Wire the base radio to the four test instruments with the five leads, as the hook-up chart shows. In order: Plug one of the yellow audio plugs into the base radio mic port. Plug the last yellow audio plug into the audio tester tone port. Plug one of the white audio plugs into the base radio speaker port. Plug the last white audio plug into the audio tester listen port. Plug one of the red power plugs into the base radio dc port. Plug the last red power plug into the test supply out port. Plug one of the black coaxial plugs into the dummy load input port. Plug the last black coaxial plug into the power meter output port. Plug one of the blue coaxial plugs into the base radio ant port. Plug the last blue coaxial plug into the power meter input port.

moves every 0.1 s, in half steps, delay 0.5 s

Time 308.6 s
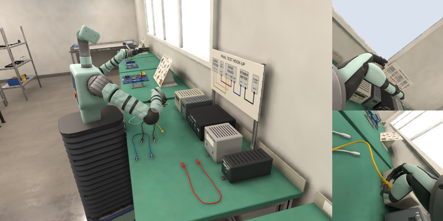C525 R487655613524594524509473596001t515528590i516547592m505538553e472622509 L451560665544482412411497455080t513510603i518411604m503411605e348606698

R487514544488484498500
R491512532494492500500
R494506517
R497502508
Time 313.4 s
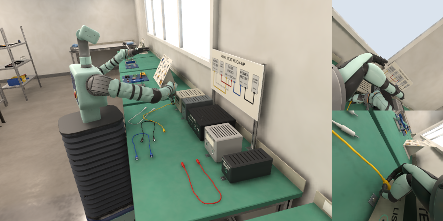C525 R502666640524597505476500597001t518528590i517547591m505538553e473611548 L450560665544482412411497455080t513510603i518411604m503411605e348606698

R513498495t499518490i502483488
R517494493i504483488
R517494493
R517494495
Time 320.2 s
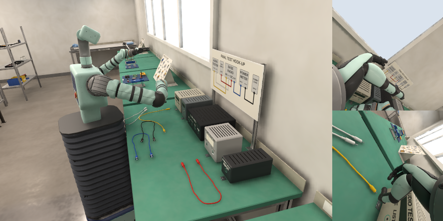C525 R486654630524596514479491597014t514520590i514559592m505536562e479610529 L451560665544482412411497455080t513510603i518411604m503411605e348606698

R507520506494498500500
R515544516486498501500
R516562519487498501500
R516572519493498498500
R511564511
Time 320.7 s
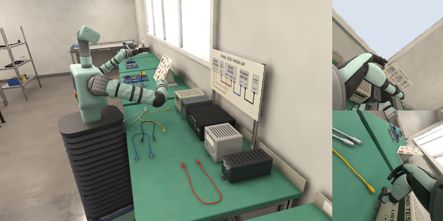C525 R486653630524596514479491597014t514520590i514559592m505536562e479609529 L451560665544482412411497455080t513510603i518411604m503411605e348606698

R503548501
R499534498
R499524496500498500500
R499512496
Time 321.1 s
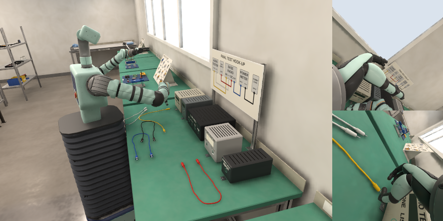C525 R490667634523597506477499597014t514520590i514559592m505536562e476613538 L451560665544482412411497455080t513510603i518411604m503411605e348606698

hold
Ri500501501
Rt500502500i500498501
Rt501505500i501496501
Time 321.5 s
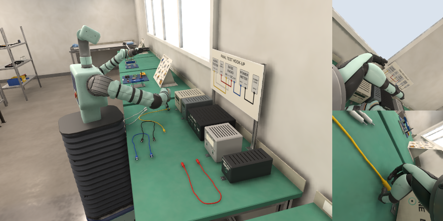C525 R490676635523597506476500597014t514520590i514558591m505536562e473617540 L451560665544482412411497455080t513510603i518411604m503411605e348606698

hold
Ri501496501
Ri500496501
Rt500502500i500496501
Ri500496501
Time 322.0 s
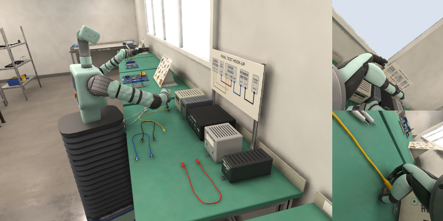C525 R490676635523597506476499597012t514522590i514557591m505536562e473617540 L451560665544482412411497455080t513510603i518411604m503411605e348606698

Rt500502500i500496501
Rt500503500i500496501
Ri500496501
Rt500500499i500499500
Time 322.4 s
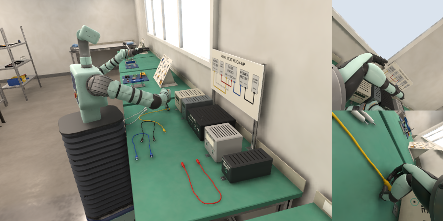C525 R490676635523597506476499597006t515525590i515552591m505536562e473617540 L451560665544482412411497455080t513510603i518411604m503411605e348606698

Rt501504498i501496498m500500498
Rt501508496i501493496m500500497
Rt501509496i501492496
Rt501510496i501491496m500500497
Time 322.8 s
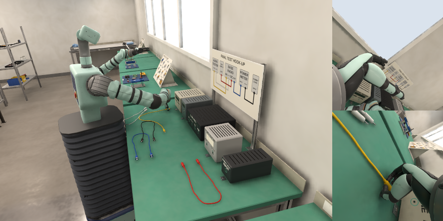C525 R490676635523597506476499597003t514527590i515549591m505536562e473617540 L451560665544482412411497455080t513510603i518411604m503411605e348606698

Ri502491496m500500497
hold
Rm500500497
hold
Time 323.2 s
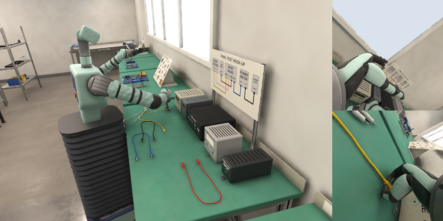C525 R490676635523597506476500597001t515528589i516548590m506537560e473617540 L451560665544482412411497455080t513510603i518411604m503411605e348606698

hold
Rm500500498
R499496496
R499480496
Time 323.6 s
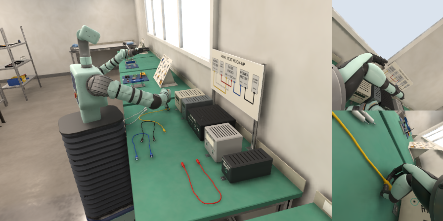C525 R490676635523597506476499597001t514529589i517548590m506537557e473617540 L451560665544482412411497455080t513510603i518411604m503411605e348606698

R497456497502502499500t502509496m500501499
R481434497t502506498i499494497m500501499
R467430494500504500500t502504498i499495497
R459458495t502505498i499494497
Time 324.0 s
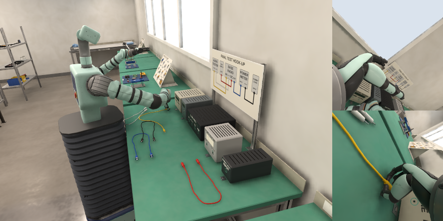C525 R490676635523597506476500597001t514529589i518548591m506537554e473617540 L451560665544482412411497455080t513510603i518411604m503411605e348606698

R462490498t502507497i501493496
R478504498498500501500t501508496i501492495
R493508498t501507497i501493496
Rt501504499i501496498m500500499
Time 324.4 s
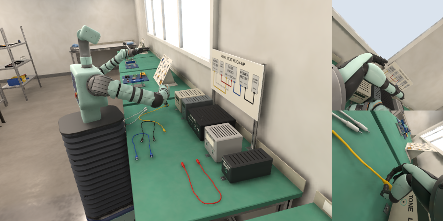C525 R487664635524597506478499598001t515529590i516548591m506538553e476612537 L451560665544482412411497455080t513510603i518411604m503411605e348606698

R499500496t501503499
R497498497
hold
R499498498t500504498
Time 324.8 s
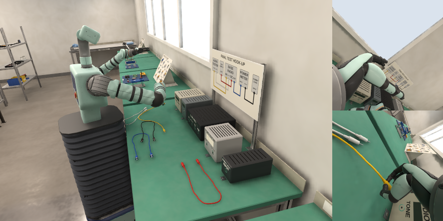C525 R482664635523597505478500598001t515528590i515548591m506538553e476613537 L451560665544482412411497455080t513510603i518411604m503411605e348606698

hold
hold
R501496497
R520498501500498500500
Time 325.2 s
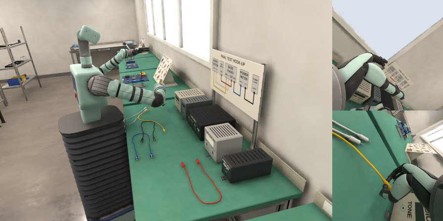C525 R482664635523597505478500598002t516528590i516548591m506538552e476613537 L451560665544482412411497455080t513510603i518411604m503411605e348606698

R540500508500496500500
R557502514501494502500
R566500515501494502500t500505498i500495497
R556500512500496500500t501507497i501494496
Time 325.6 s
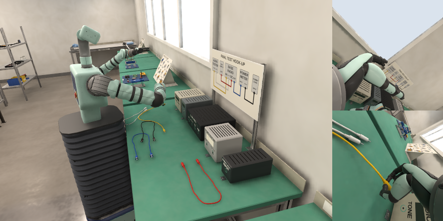C525 R482665635523597505478500598002t516528590i516548591m506538552e476613538 L451560665544482412411497455080t513510603i518411604m503411605e348606698

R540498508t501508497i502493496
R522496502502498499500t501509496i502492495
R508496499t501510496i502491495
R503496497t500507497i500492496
